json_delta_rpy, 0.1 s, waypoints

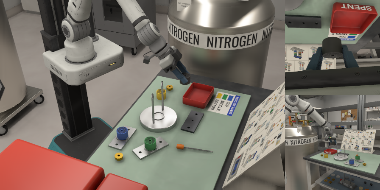R 691 116 155, 52 37 -77, -58 82 0, 41. Base. Camera 1519 -741 900, -65 50 -57, 64 77 -5

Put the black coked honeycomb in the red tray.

{"arm": {"position": {"x": -4.0, "y": 42.2, "z": -30.0}, "rotation": {"roll": 0.4, "pitch": -0.2, "yaw": 2.0}, "grip": 0.33}, "base": {"forward": -0.7, "left": 0.0, "turn_left": -0.1}}
